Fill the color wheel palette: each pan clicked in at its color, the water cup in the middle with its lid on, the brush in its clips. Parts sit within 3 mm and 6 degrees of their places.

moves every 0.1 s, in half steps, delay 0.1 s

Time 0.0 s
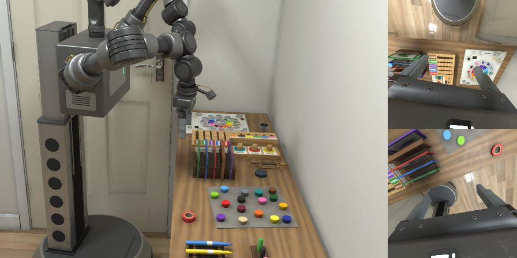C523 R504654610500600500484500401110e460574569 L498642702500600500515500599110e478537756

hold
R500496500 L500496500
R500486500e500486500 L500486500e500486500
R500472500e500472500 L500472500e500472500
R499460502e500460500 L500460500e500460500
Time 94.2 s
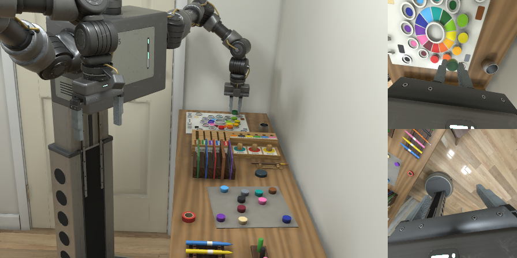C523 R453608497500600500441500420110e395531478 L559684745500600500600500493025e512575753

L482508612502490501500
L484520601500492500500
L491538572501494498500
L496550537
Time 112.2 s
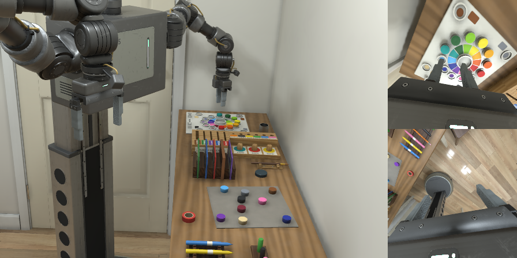C523 R453608497500600500441500420110e395531478 L545684766500600501536500407040e495578757

L504472387499532502500
L508478385498532499500
L511486387498532499500
L517494386499532502500e555508494
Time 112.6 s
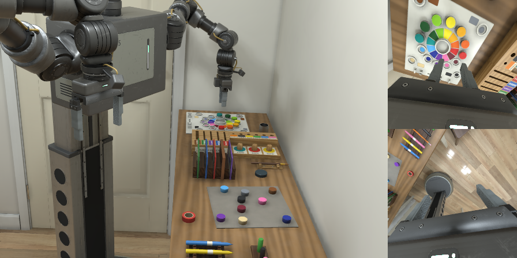C523 R453608497500600500441500420110e394531478 L545677743500600501513501401040e496574756

L527500388499532502500e576516488
L541500389497532501500e594520478
L549502394499532502500e601520473
L556500398500532500500
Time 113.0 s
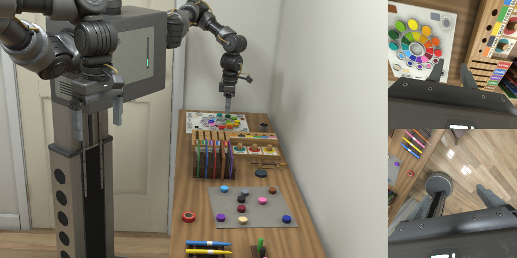C523 R453608497500600500441500420110e395531478 L550676719500600500490500401040e510577754

L556500398500532500500
L552500398500532500500
L542500394500532500500
L535500390498532499500
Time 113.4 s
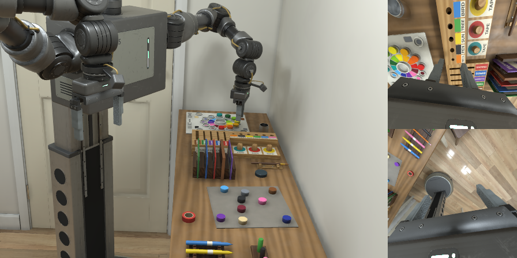C523 R453608497500600500441500420110e395531478 L561676698500600501467501406040e533580744

L529500389498530499500
L523500387500530500500
L516498387500532500500
L511498387500532500500e580512401
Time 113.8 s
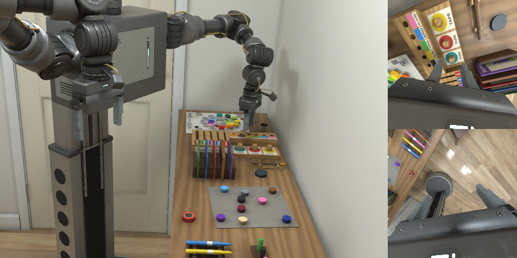C523 R453608497500600500441500420110e395531478 L568676671500600500444500417040e557586723

L501500385500532500500e575502398
L491500386499532502500e569494390
L479500386499532502500e562486381
L474498387500530500500e556476372
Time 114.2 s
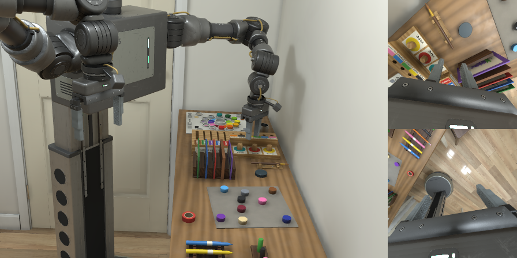C523 R453608497500600500441500420110e395531478 L568676650500600500428500430040e569586706

L469500391500530500500e545476370
L462500394500532500500e533490375
L451498397498532499500e522502377
L441500402498532499500e513504374
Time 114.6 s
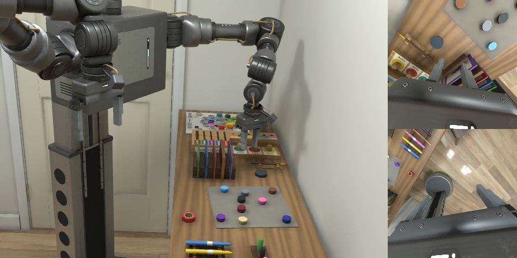C523 R453608497500600500441500420110e395531478 L561676627500600501414500448040e578582679

L432502408499530502500e503496370
L427512417499532502500e496492373
L436538432500532500500e490516390
L449564449500530500500
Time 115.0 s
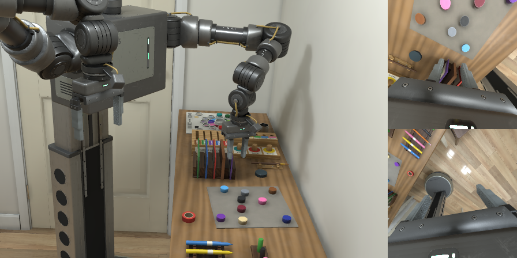C523 R453608497500600500441500420110e395531478 L545678606500600500404500473040e578583646

L472576473500522500500
L493570493497514501500
L501552503e495550511
L500534504500502500500e496536507
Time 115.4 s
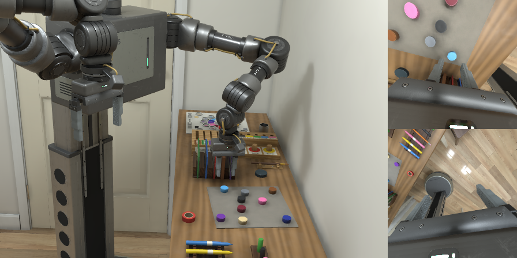C523 R453608496500600500441500420110e395531478 L540691601500600500401500486040e576593640

L499516502
L499508497
hold
hold
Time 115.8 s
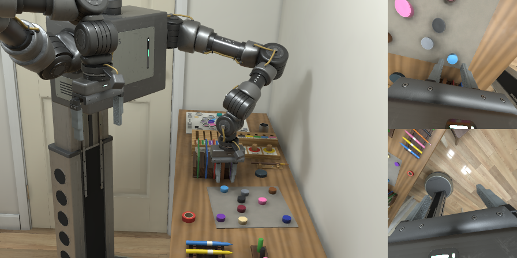C523 R453608497500600500441500420110e395531478 L540696601500600501401500487040e576598641

hold
hold
hold
L500512500
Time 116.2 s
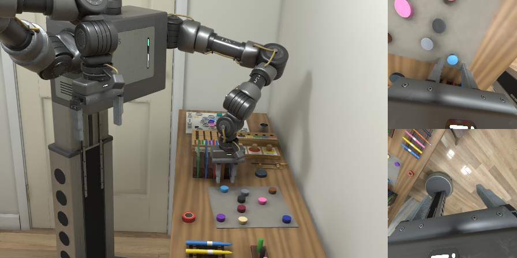C523 R453608497500600500441500420110e395531478 L540696601500600500401500487040e576598641

L502524501
L501530503
L501528503
L500520500
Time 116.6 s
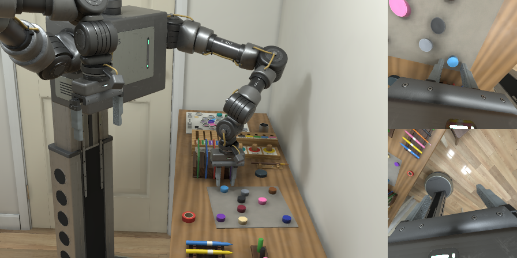C523 R453608497500600500441500420110e395531478 L540700601500600501401500487040e575601641

L500512500
hold
hold
L500500500500500500460
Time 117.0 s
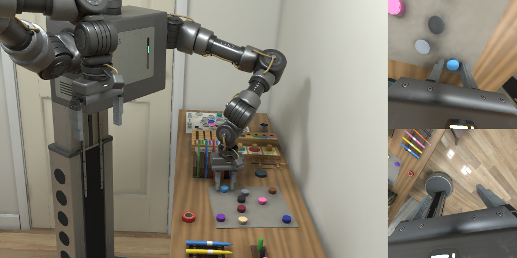C523 R453608497500600500441500420110e395531478 L540703601500600501401500487040e574603641

hold
hold
hold
hold
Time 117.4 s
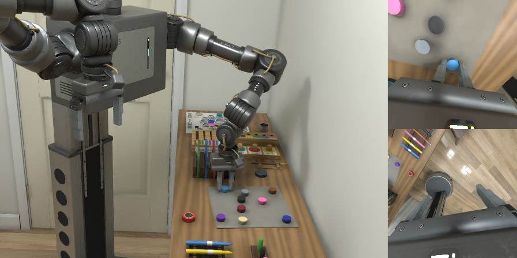C523 R453608497500600500441500420110e395531478 L540703601500600501401500487026e574603641

hold
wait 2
L500486500
L500468500
L500440500500496500500
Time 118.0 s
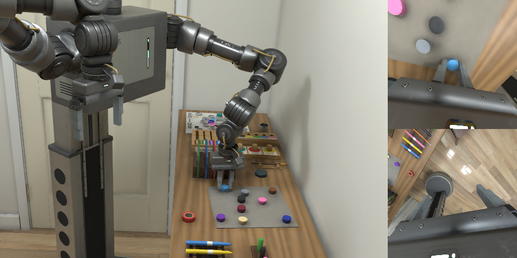C523 R453608497500600500441500420110e395531478 L540701601500600500401500487026e575602641

L500414500499490502500
L507398507500486500500
L517400518500482500500e514416527
L541420540500480500500
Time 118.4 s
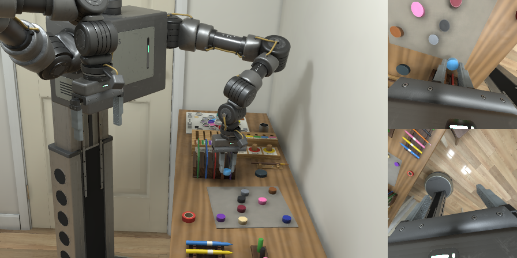C523 R453608497500600500441500420110e395531478 L541683602500600500402500480026e577591643

L561450561502480501500
L571476579502480501500
L570492588500480500500
L560500596500480500500
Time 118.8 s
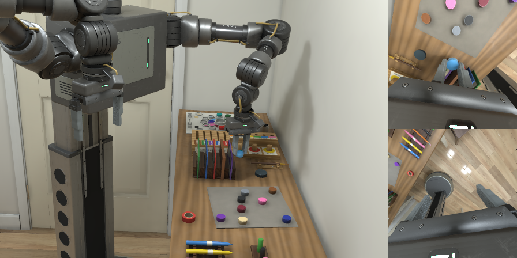C523 R453608497500600500441500420110e395531478 L554674615500600500406500465026e580580660

L548500601500480500500
L539500604501480498500e473494620
L534500608501480498500
L530500608500482500500
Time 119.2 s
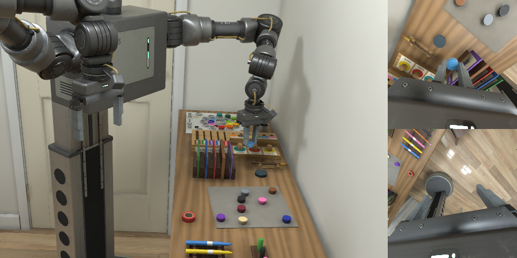C523 R453608497500600500441500420110e395531478 L564674636500600500412500452026e576580687

L524500609500482500500
L513500612500480500500
L501500612501480498500
L491498612503480499500
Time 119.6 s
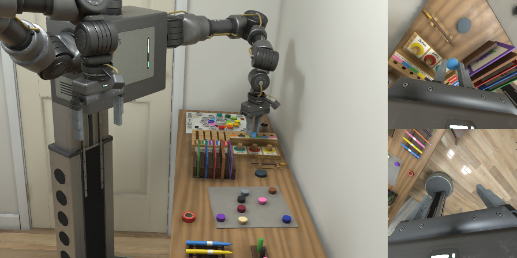C523 R453608497500600500441500420110e394531478 L568674660500600499420499440026e566581712

L484498613502480501500
L479500609500480500500
L476502610500480500500
L470502609500480500500
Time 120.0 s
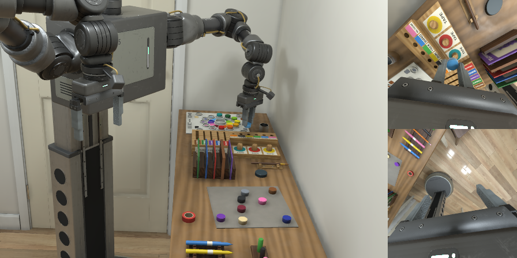C523 R453608497500600500441500420110e395531478 L565674683500600499429500429026e548583733

L462500606500480500500
Re498500499 L453500603502480501500e396484558
Re498500499 L447500597503480499500e404460544
L441498595503480499500e400450539
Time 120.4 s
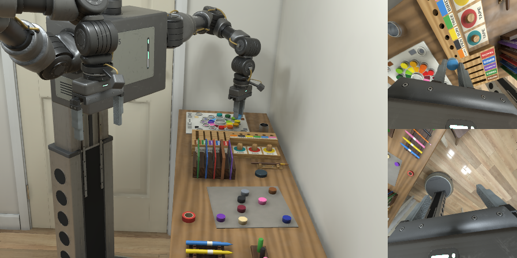C523 R453608497500600500441500420110e395531478 L557674705499600499440499420026e526583748

L439498594501480498500e396464532
L439498594500480500500e392476527
L442500598500480500500e394488519
L448502599500480500500
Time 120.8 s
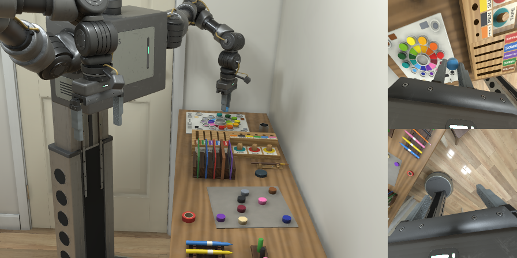C523 R453608497500600500441500420110e395531478 L545674725500600500453500412026e504576755

L456504602500480500500
L467510607500480500500
L475516609502480501500e457504501
L485522608502480501500
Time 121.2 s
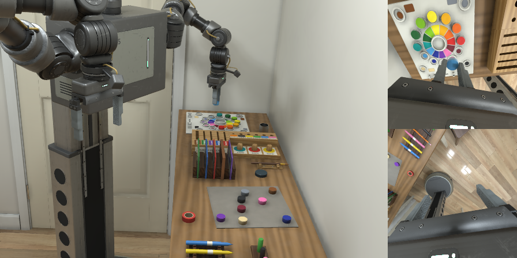C523 R453608497500600500441500420110e395531478 L537675747500600500466500406026e487573757

L491530605500480500500
L496546597501480498500
L496560582503482499500
L499566551502486501500e524550499
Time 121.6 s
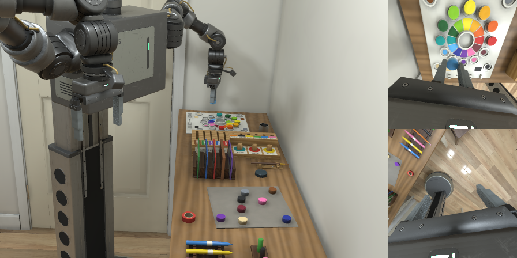C523 R453608497500600500441500420110e395531478 L535683769500600499480499402026e486577757

L500562519500492500500e513554498
L503548502e502546497
L501530498
L499514497
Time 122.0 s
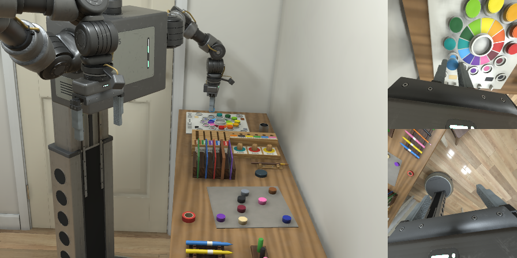C523 R453608497500600500441500420110e395531478 L535695773500600500485499401026e489588757

L501508498
hold
L500502500
hold
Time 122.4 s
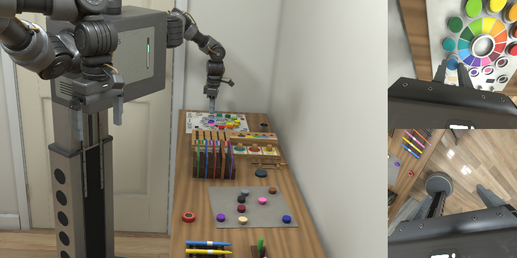C523 R453608497500600500441500420110e395531478 L535696773500600500485500401026e489589757

hold
L498506499
L499514497
L501518498
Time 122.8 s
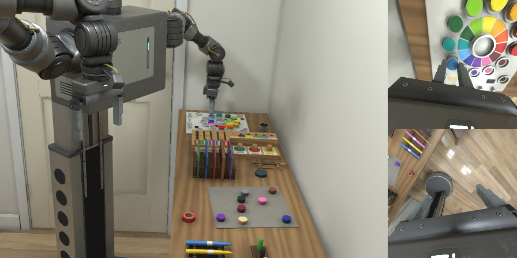C523 R453608497500600500441500420110e395531478 L535697773500600500485500401026e490589757

L500520500
L500518500
L500518500
L500520500
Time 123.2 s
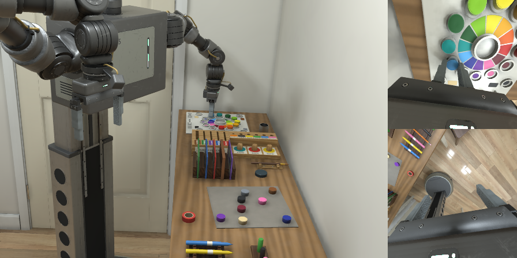C523 R453608497500600500441500420110e395531478 L535701773500600500485500401026e491592757

L500524500
L500526500500500500500
hold
L500516500
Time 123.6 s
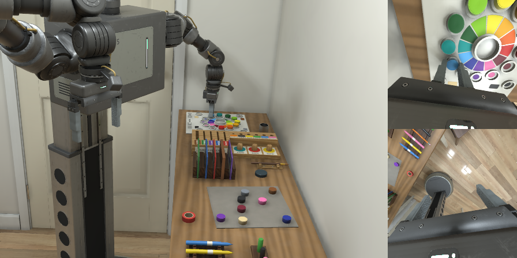C523 R452608496500600500441500420110e395531478 L535702773501600501485501401026e492593756

L500504500
L500502500
hold
hold
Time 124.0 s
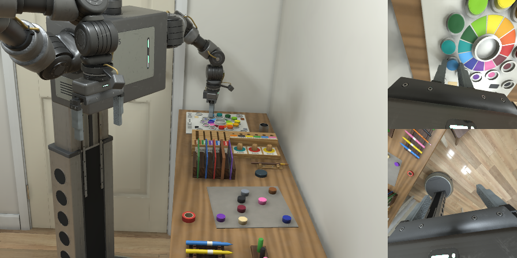C523 R453608497500600500441500420110e395531478 L535702773500600500485500401026e491592756

hold
L500498500
L500496500
hold
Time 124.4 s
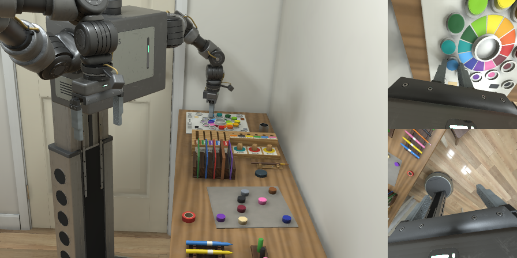C523 R453608497500600500441500420110e395531478 L535702773500600500485500401026e491592756

hold
L500498500
L500500500500500500514
hold
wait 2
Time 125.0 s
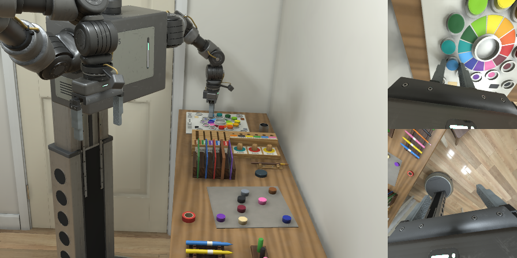C523 R453608497500600500441500420110e395531478 L535702773500600500485500401037e491592756

L500498500
L498486499
L499470497500498500500
L502444489e479468503
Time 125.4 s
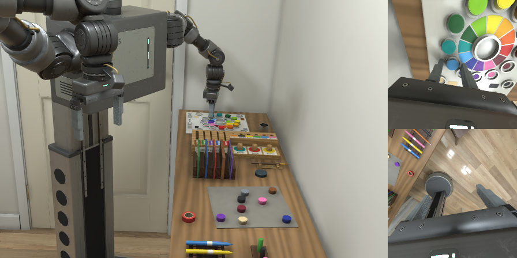C523 R453608497500600500441500420110e395531478 L535701773500600500485500401040e491591757

L507426474500496500500
L515436441500492500500
L523460410499490502500
L527484392499490502500e514506500
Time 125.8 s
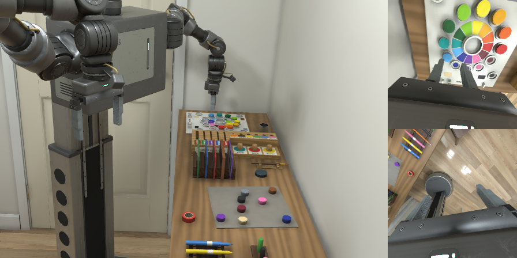C523 R453608497500600500441500420110e395531478 L536688767500600500489501401040e487584757

L531496390500490500500e524516499
L534502392500492500500e542516498
L537502391498492499500e558518494
L540500391497490501500e572516490
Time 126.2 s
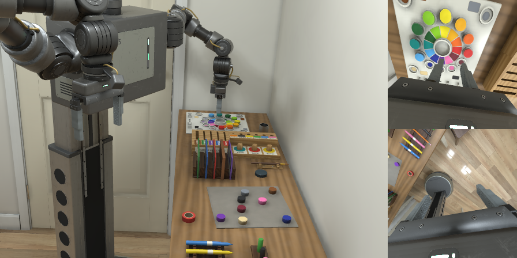C523 R453608497500600500441500420110e395531478 L542686744500600501495501400040e492585757

L544500395499490502500e584514486
L548500396500490500500
L552500398500490500500
L550500397500490500500
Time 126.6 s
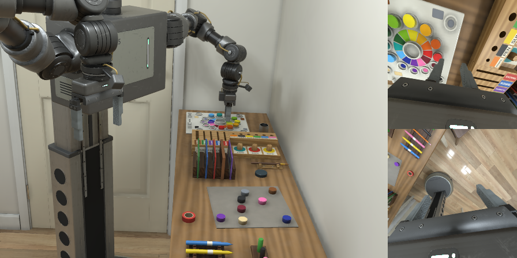C523 R453608497500600500441500420110e395531478 L551686722500600501502501400040e509588754

L547498395498490499500
L542498394498490499500e618478444
L539500392499490502500
L534502389499490502500
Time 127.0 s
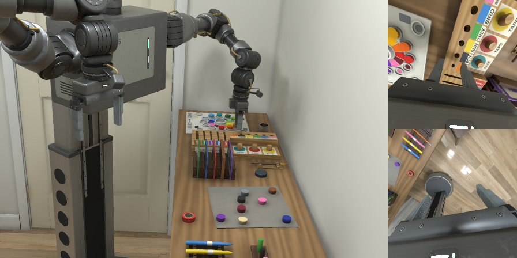C523 R453608497500600500441500420110e395531478 L561686700501600500510500400040e533585744

L534500389498490499500
L529500389500490500500
L526498389500490500500
L520498388500490500500
